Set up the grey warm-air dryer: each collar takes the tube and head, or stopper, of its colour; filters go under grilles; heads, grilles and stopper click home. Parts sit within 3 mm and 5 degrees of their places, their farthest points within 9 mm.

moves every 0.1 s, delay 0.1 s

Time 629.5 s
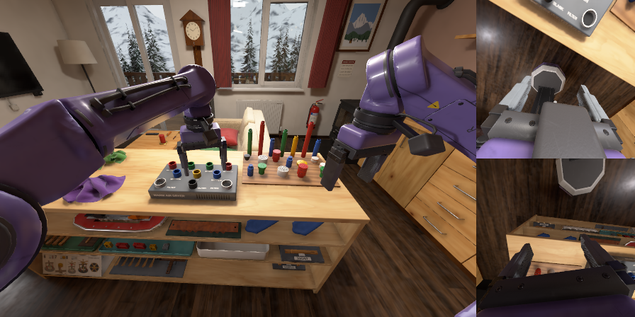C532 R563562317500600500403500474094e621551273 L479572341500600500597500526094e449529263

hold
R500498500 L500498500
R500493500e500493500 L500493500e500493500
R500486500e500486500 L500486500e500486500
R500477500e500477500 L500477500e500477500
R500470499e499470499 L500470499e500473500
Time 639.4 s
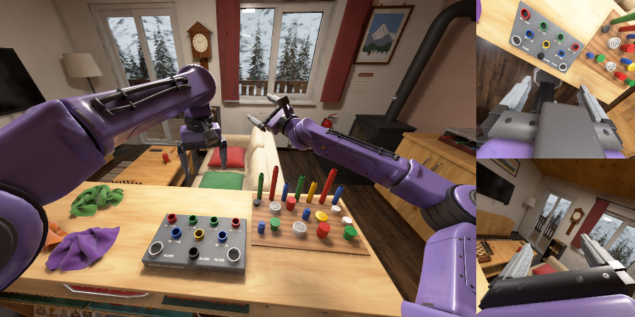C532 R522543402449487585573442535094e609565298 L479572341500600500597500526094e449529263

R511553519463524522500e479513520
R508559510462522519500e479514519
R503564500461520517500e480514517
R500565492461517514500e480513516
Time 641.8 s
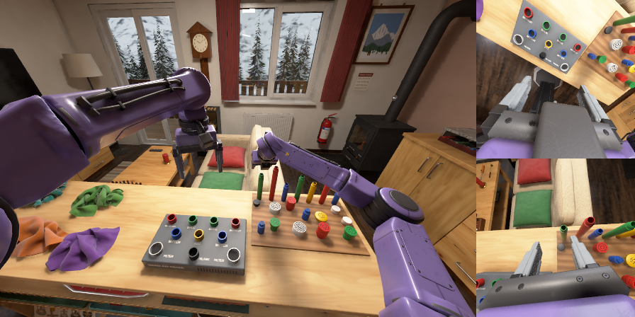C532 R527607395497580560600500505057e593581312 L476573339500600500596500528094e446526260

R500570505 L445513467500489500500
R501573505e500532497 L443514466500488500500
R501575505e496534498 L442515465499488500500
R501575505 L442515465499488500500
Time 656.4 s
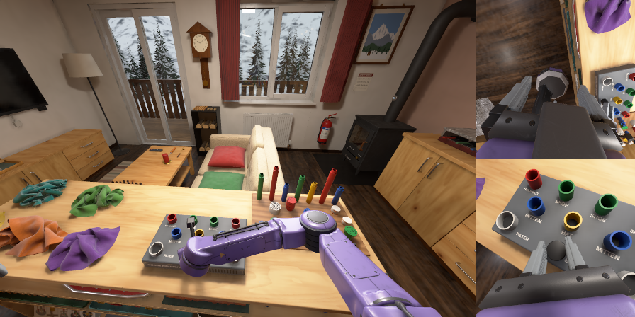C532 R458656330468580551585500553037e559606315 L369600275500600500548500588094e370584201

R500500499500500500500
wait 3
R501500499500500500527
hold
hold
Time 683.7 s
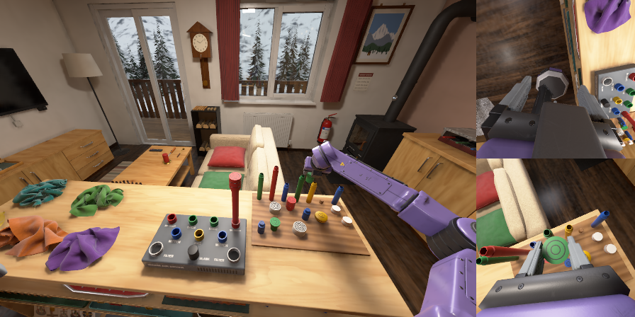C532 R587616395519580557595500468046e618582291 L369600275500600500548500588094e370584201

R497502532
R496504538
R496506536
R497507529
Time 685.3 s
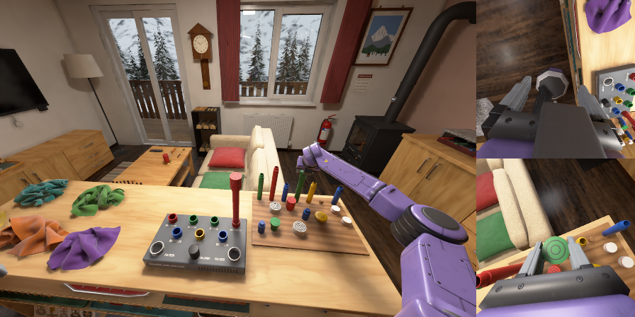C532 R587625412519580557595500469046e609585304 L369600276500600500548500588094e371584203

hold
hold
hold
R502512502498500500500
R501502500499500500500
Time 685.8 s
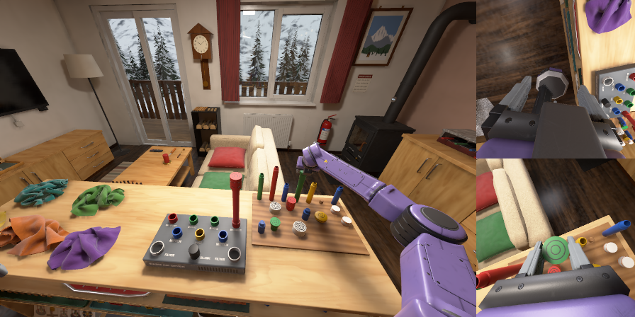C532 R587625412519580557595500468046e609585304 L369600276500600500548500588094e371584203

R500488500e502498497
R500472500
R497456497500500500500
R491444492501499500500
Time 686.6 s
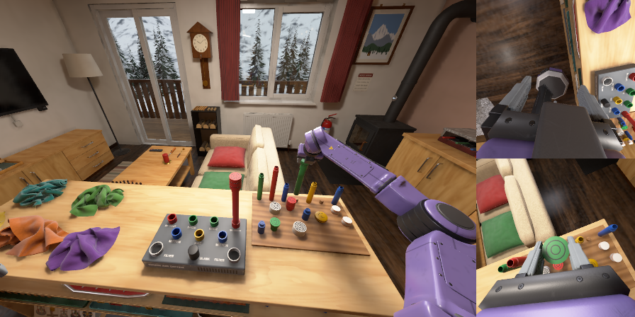C532 R580606406517580558596500471046e609580301 L369600275500600500548500588094e370584201

R438475469500492500500
R431481471500492500500
R426488476500492500500e481494515
R424493481499492500500e475496519
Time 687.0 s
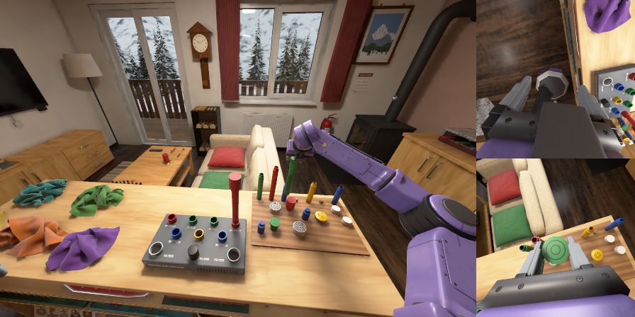C532 R565598398513580559598500478046e608576301 L369600275500600500548500588094e370584201

R423496484499493501500
R423497487500493501500
R423497487500493501500
R423496487500493500500
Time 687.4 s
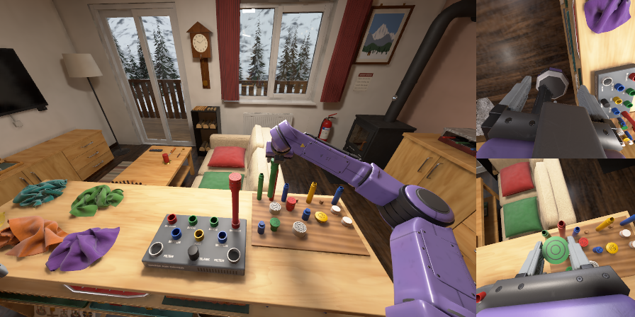C532 R539597392508580559599500486046e600575307 L369601275500600500548500588094e370584201

R423495486500493500500
R423495486500492500500
R424496485500492500500
R424497483500492500500
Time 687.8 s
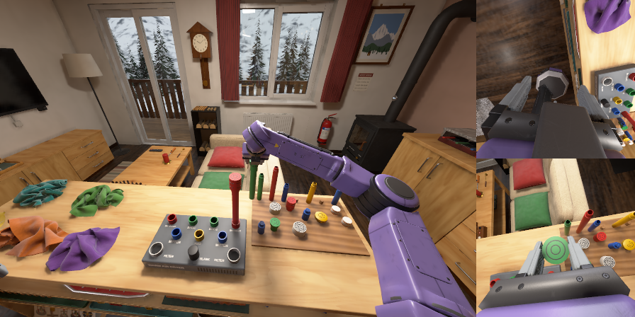C532 R516595388504580560600500494046e587572314 L369601275500600500548500588094e370584201

R425499479500492500500e450498511
R426502476500492500500
R430509471500492501500
R435515466500492501500
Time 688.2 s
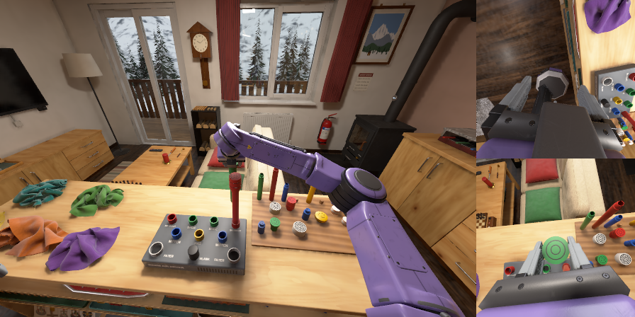C532 R496595383500580560600500501046e572570317 L369600275500600500548500588094e370584201

R446520462501493501500
R458524461501494500500
R472523466500495500500
R483519473
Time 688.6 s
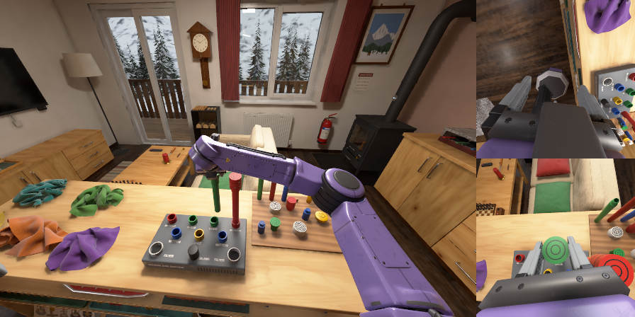C532 R477601371495580560600500509046e562571318 L369600275500600500548500588094e371584201

R491512483
R496507491500499500500
R499503496
hold
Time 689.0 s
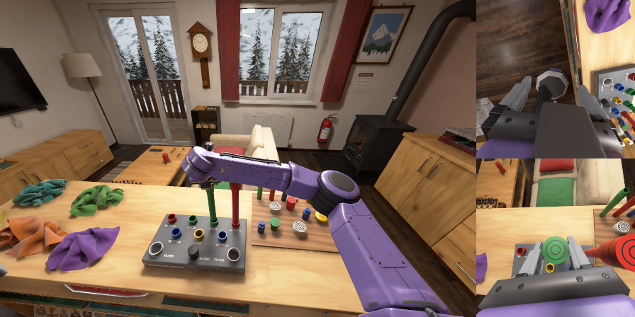C532 R474605365493580560599500511046e560573319 L369600275500600500548500588094e370584201

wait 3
R500501500
R501503501
R501505501
R501506500
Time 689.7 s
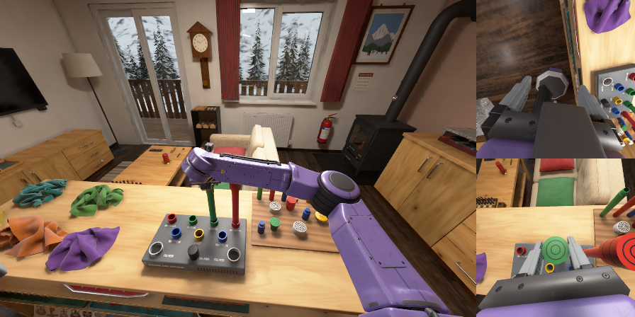C532 R474605365493580560599500511046e560573319 L369600275500600500548500588094e370584201

R501507500
R501507500
R500507500
R500507500
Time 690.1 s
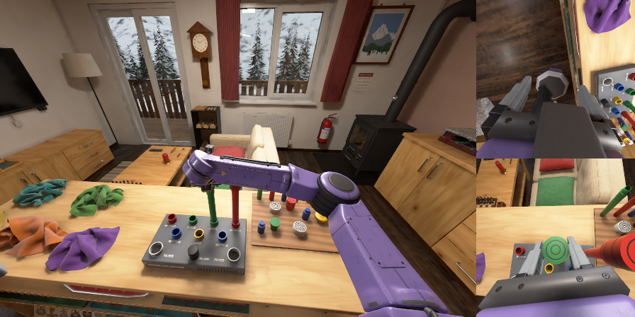C532 R474607365493580560599500511046e560574319 L369600275500600500548500588094e370584201

R500508499
R500509500
R500511500
R500511501
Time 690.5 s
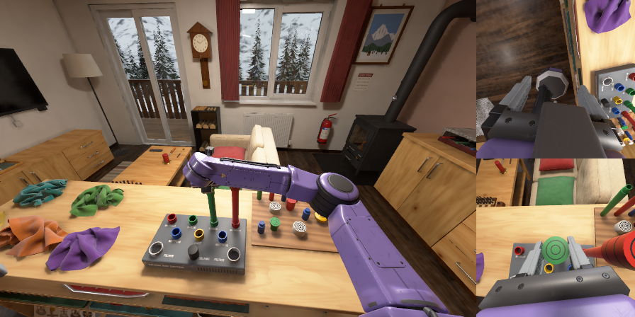C532 R474609366493580560599500511046e560575319 L369600276500600500548500588094e370584201

R500512501
R500512501
R500513502499500500500
R500513502
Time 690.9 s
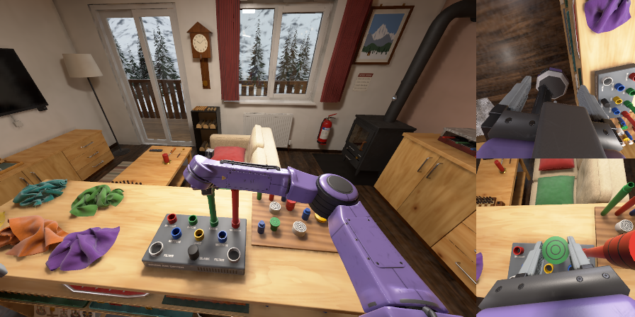C532 R474611365493580560599500511046e560576319 L369600276500600500548500588094e370584201

R500513502
R500512502
R500511502499500500500
R501508502
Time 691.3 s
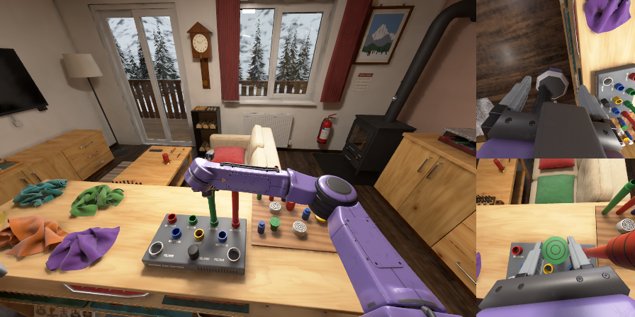C532 R474613366493580560599500511046e561577320 L369600276500600500548500588094e370584201

R501504501
R501501501
R500500500
hold
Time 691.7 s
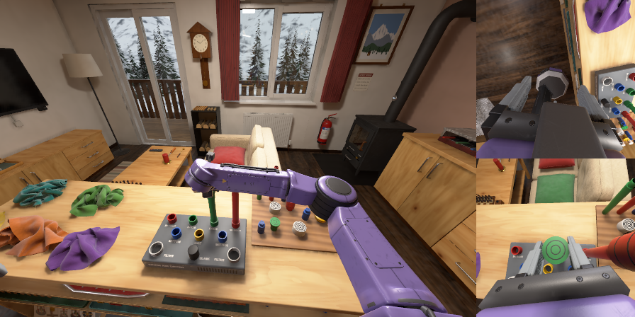C532 R474614366493580560599500512046e561577319 L369600276500600500548500588094e370584201

hold
hold
R500499500500500500500
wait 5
R501500499500500500518
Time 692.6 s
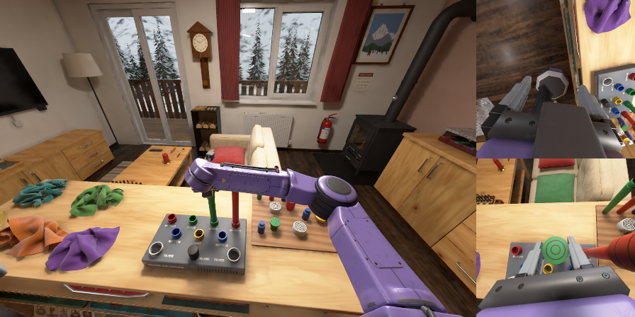C532 R474614365493580559599500512046e561577319 L369600275500600500548500588094e370584201

hold
hold
hold
R500499500
R500493497
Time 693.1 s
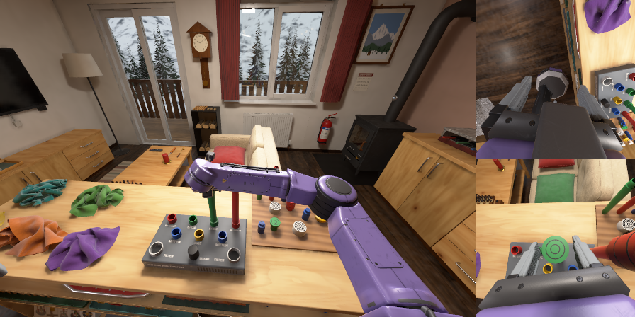C532 R474614365493580559599500512064e561577319 L369600275500600500548500588094e370584201

R501484493
R502478487
R505477483501501500500
R511485474501503500500
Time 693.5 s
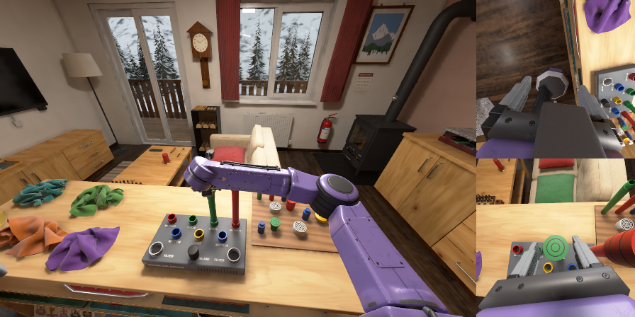C532 R475610364493580559599500512064e561575319 L369600275500600500548500588094e370584201

R519496465502505500500
R531509459503507500500e527498498
R543519458503508501500e536504497
R555526465504509501500e545507494
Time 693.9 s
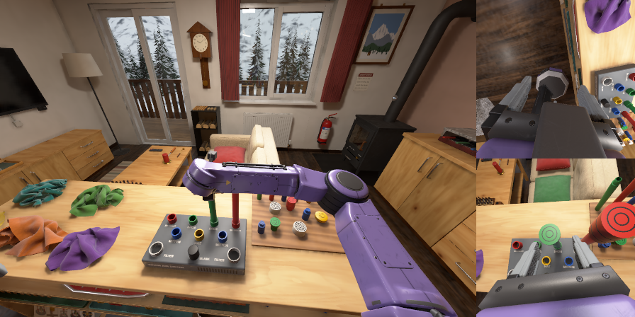C532 R479607355495579561600500508064e566572318 L369600275500600500548500588094e371584201

R564529475504509500500e552510491
R569530489505509500500e557512486
R572530501505509499500e561515482
R572530512505509499500
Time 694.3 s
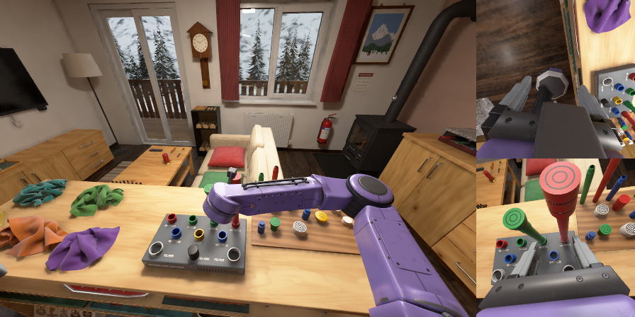C532 R496615346500576565600500499064e580575316 L369600275500600500548500588094e370584201

R571529521506509499500
R569529528506509499500
R567530534506509499500
R563530539506510499500
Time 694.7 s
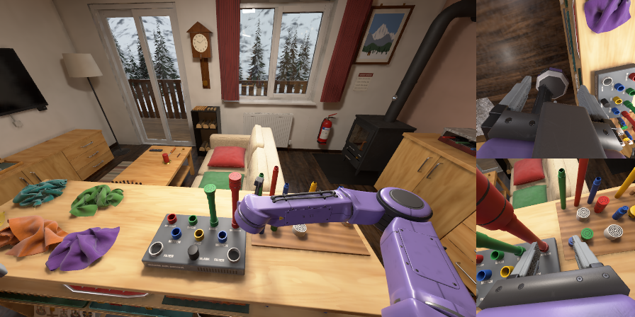C532 R517624351507572569599500490064e598580309 L369600275500600500548500588094e370584201

R561530543506510498500
R558530546506510498500
R557529548505510498500
R556529549505510499500
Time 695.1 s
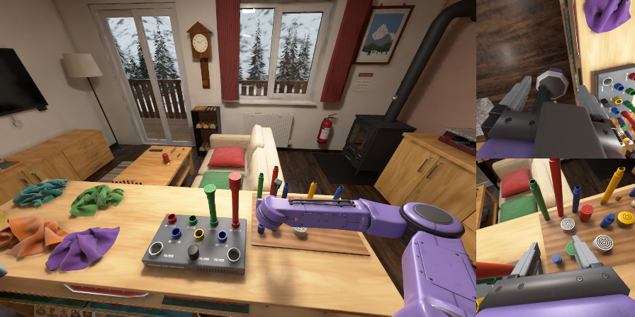C532 R534632362514568572598500481064e608584302 L369600275500600500548500588094e370584201

R557529548504510499500
R557529548504510499500e507513492
R557529547504510499500
R554528545503509499500
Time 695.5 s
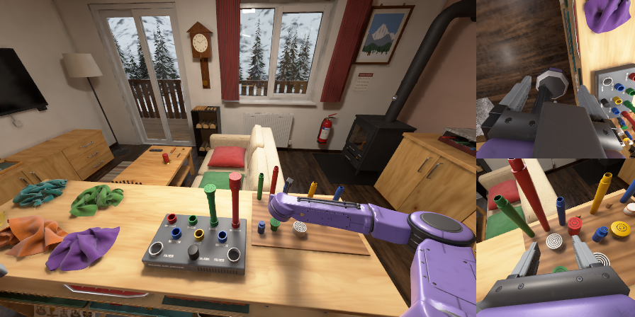C532 R553642378523564573595500470064e612587298 L369600275500600500548500588094e370584201

R549526541502508499500
R540521534501506499500
R530515526501505500500
R518510516
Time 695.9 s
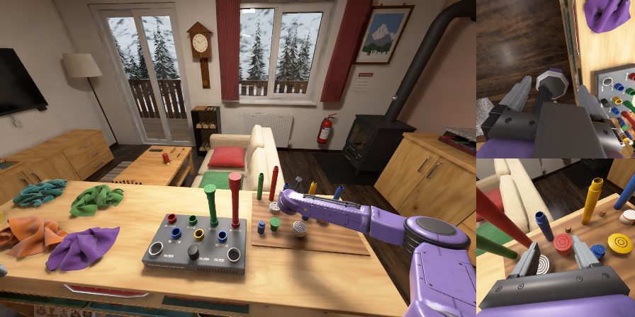C532 R568650391530562572592500461064e611590298 L369600275500600500548500588094e370584201

hold
hold
R501500501
hold
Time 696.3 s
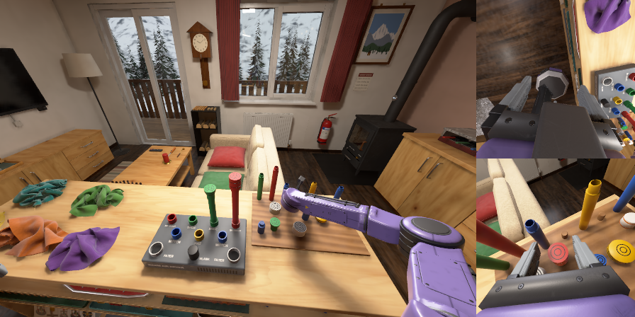C532 R573653395532562572591500459064e611591299 L369600275500600500548500588094e370584201

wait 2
R500507500
R500515500
R500525500
R500531500
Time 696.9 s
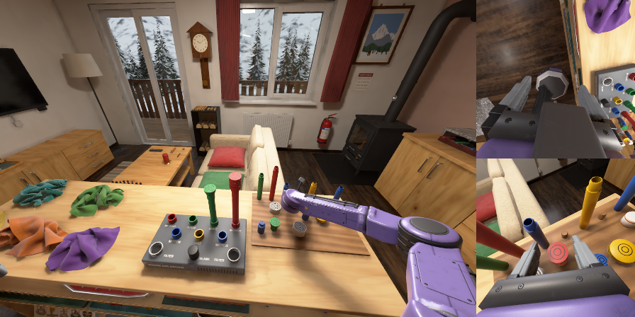C532 R573655396532562572591500459064e610592299 L369600275500600500548500588094e370584201

R500530500
R500525500
R500516500
hold
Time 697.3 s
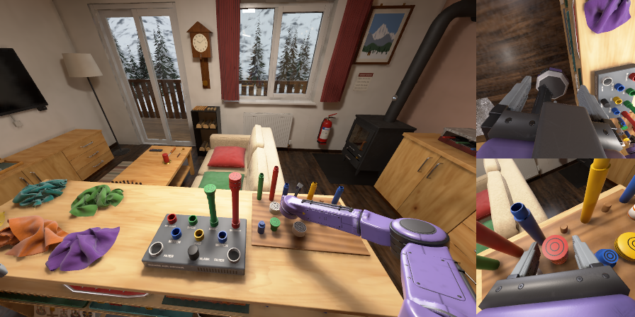C532 R573664396532562572591500459064e608595300 L369600275500600500548500588094e370584201

hold
hold
hold
R500500500500500500460
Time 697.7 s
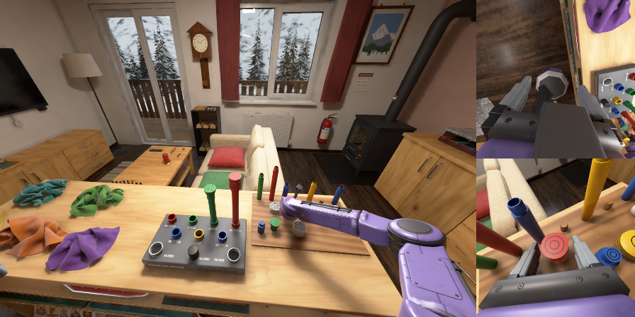C532 R573665396532562572591500459064e608596301 L369600275500600500548500588094e370584201

R500500500500500500460
R500500500500500500460
R500500500500500500490
R500498500500500500490
R500491500500500500490
R499480500
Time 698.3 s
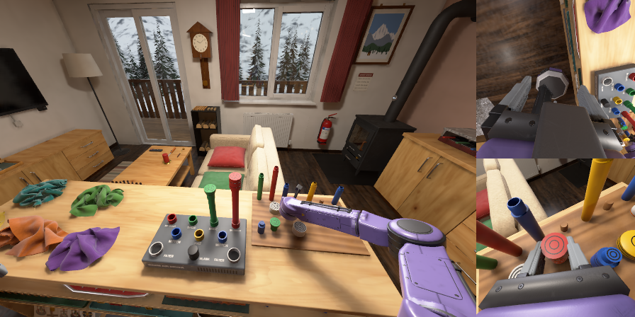C532 R573665396532562572591500459043e608596301 L369600275500600500548500588094e370584201

R492464500500498500500
R483451499500495500500
R473442499500493500500e506485497
R467437498500491500500
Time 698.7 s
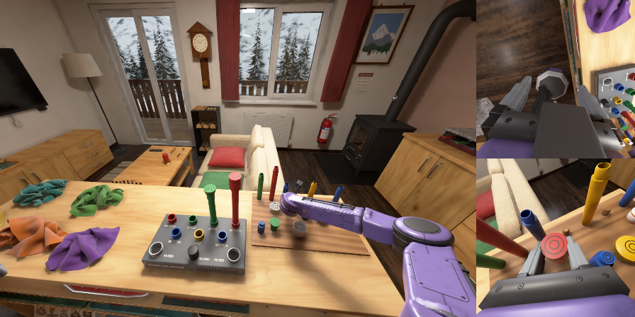C532 R571657396531562572592500460043e609592300 L369600275500600500548500588094e370584201

R464435499500490500500
R463435499500490500500
R462434499500490500500
R461434498500490500500
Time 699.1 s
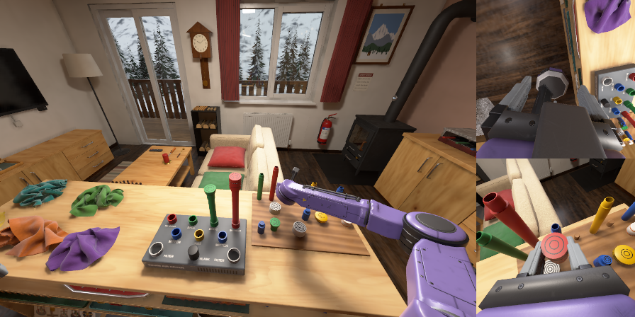C532 R561638395524562575595500469043e610588300 L369601275500600500548500588094e370584201

R461434498500490500500
R461435498500490500500
R464440498500490500500
R468447498500491500500
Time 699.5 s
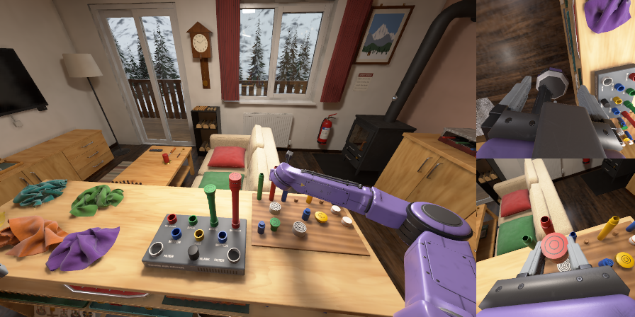C532 R549618395516562577598500479043e608581302 L369601275500600500548500588094e370584201

R475457498500493500500
R482468499500495500500
R489480500
hold
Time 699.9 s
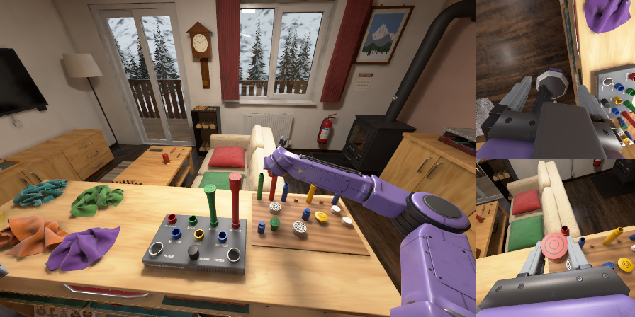C532 R541604394510562578599500488043e605576304 L369601275500600500548500588094e370584201

hold
hold
hold
hold
hold
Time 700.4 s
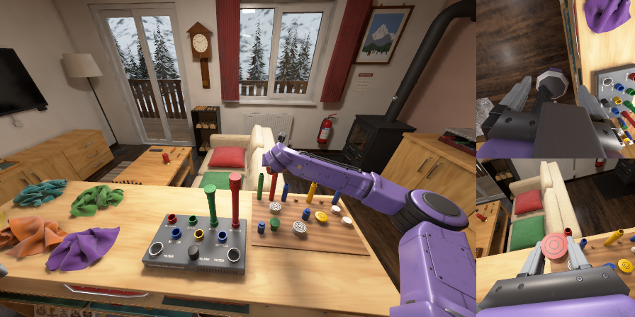C532 R539601394509562578599500489043e604575305 L369601275500600500548500588094e370584201

R505500508
R511501517
R518501530e498507502
R524502538
R525502540501500500500
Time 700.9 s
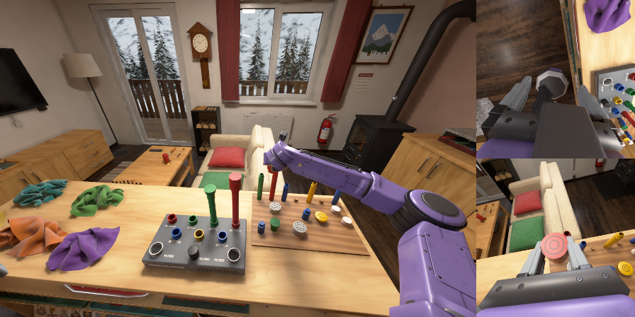C532 R542602398509562578599500489043e604576305 L369601275500600500548500588094e370584201

R523504536
R518505528
R513508520
R508510512
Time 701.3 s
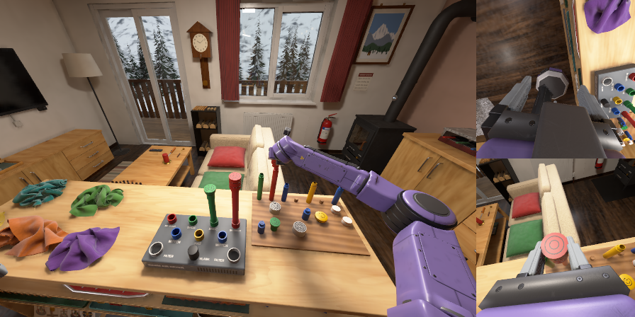C532 R548602409509562578599500489043e602578306 L369600275500600500548500588094e370584201

R504510506
R502510502
R501510500
R501513500499500500500
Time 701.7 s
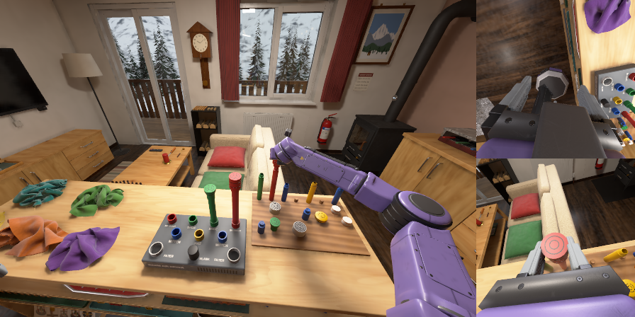C532 R550605412509561578599500489043e601579307 L369600275500600500548500588094e370584201

R501515501
R501518502498500500500
R501519502497500500500
R502522503
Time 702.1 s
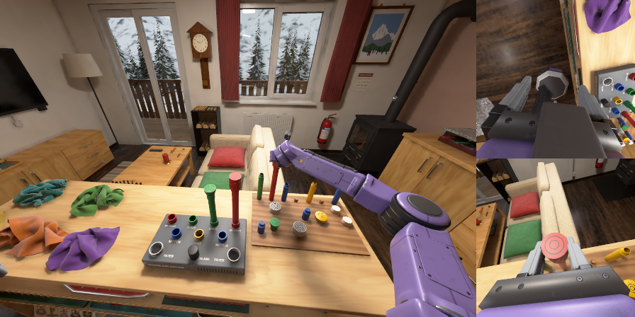C532 R550609413509562578599500489043e601580307 L369600275500600500548500588094e370584201

R502525504496500499500
hold
R503521504496500499500
hold
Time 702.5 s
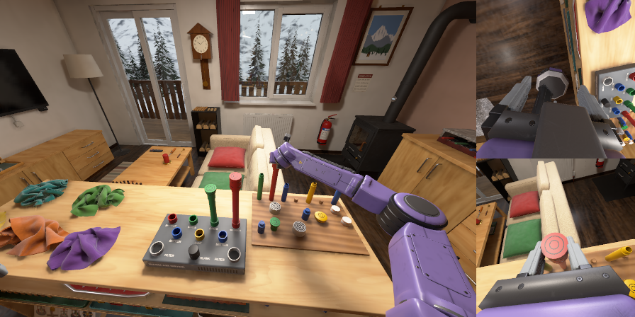C532 R551610414508562578599500489043e601581309 L369600276500600500548500588094e371584202

hold
hold
R502511502498500500500
R501501500500500500500
R500487500
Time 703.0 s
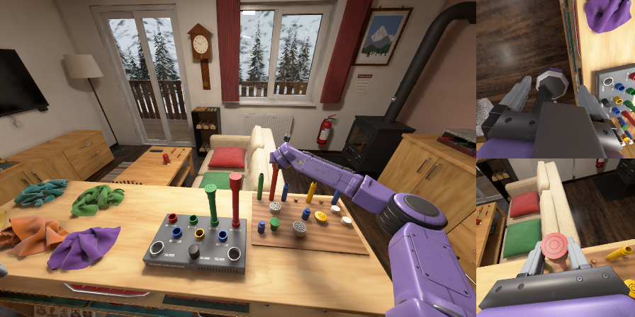C532 R551610414508562578599500489043e602581309 L369600276500600500548500588094e371584203

R499474500
R494466496500499500500
R486465488501497500500
R472472477501494500500
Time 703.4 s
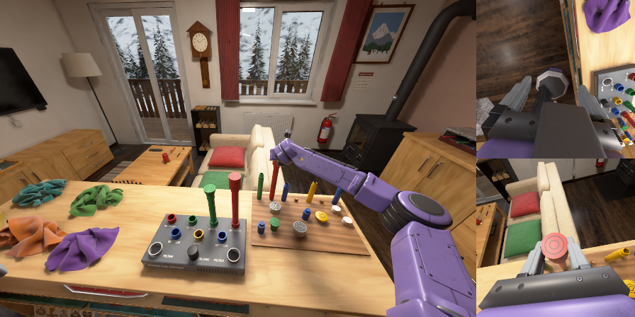C533 R550607412508562578599500489043e601578306 L369600275500600499548501588094e370583200

R460479470501491500500e501495499
R448484465500489500500e495496503
R439487463500488500500
R432488463500487500500
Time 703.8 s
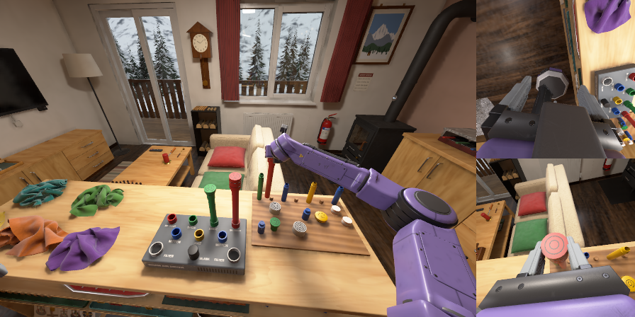C532 R540598405502561579600500497043e601576306 L369600275500600500548500588094e370584201

R428488466500487500500
R425489471500487500500
R424490475500487500500
R423491479500487500500
